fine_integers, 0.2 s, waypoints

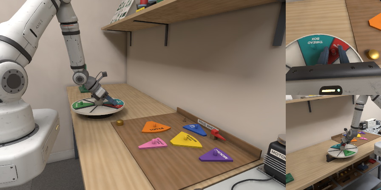R 415 376 82, 73 10 -67, 14 -99 0, 26. Camera 315 -546 374, 27 93 -26, 96 -27 3
41542,37600,8204,-28176,-1942,-12434,2637

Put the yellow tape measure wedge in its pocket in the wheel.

41554,37595,8226,-28142,-2010,-12641,2646
